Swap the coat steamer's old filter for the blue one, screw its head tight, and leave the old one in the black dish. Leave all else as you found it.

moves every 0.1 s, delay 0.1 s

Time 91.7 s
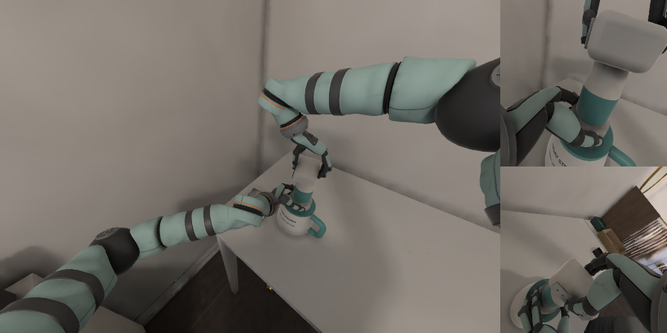C538 R538571337500600500585500448052t513507604i517571605m504571606e562513291 L538601336587549500500500400060t512494605i521422607m506421605e430588290 E500526

R503501499500553500500
R502501498500553499500
R502501497500553500500
R503502497499552500500
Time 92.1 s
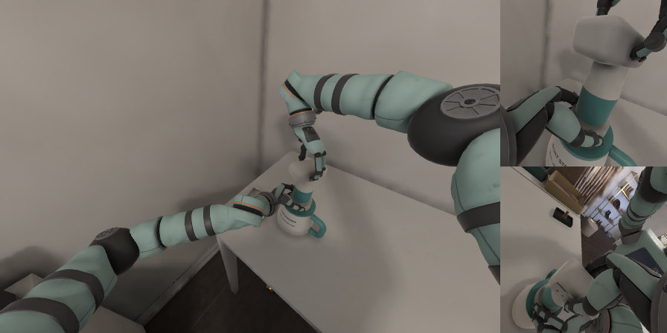C538 R538571338500600501521501402052t513507604i517571605m504571605e561521294 L538601336587550500500500400060t512494605i520421607m506421605e430588290 E500526

R503502496499552500500
R502502496499553500500e549532496
R502502496500554501500
R501501496500553501500
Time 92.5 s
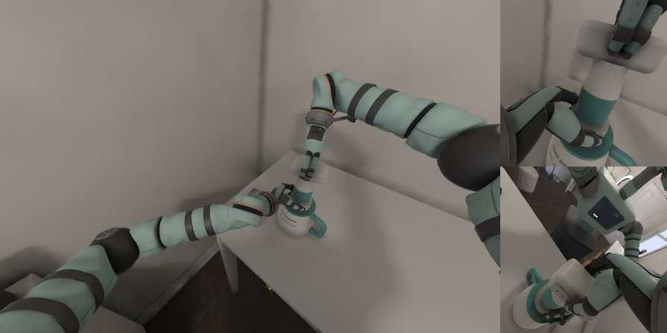C538 R539571337501600501445501417052t512507604i517570605m504570605e579532294 L538601336587550500500500400060t513494605i521421607m506421605e429588290 E500526

R501501496500553501500t505547483i500471494m499484496
R500501497500553502500
R499501497500554502500
R499501496500553501500
